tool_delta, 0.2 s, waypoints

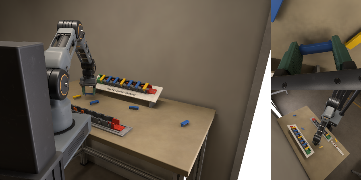R -289 440 1203, -2 100 2, -100 -2 -2, 55. Base. Camera 489, 1 33 95, 100 -3 0

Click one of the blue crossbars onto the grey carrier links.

R612531473496503435490 B500500500
